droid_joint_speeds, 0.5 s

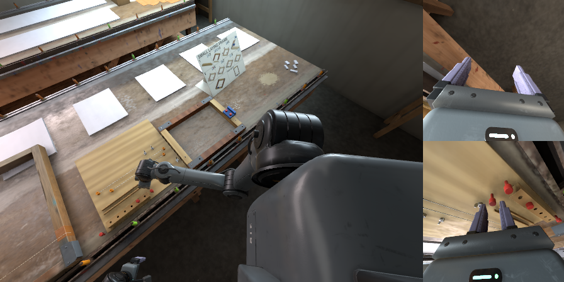R joints 4 -3 4 90 -3 -74 -7, 526 -242 842, 34 4 -94, -11 99 0, 28. L joints 9 -2 -15 77 -7 -86 22, 463 128 783, 0 0 -100, 0 100 0, 94. Torso joints 537. Base. Head -83 60. Camera 168 -66 1654, 6 -49 -87, -99 -12 0

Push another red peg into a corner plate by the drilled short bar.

[0.00, 0.00, 0.01, -0.07, 0.00, 0.07, 0.00, 0.89, 0.00, 0.00, 0.00, 0.00, 0.00, 0.00, 0.00, 0.00, 0.000, 0.000, 0.000, 0.000, 0.00, 0.00]
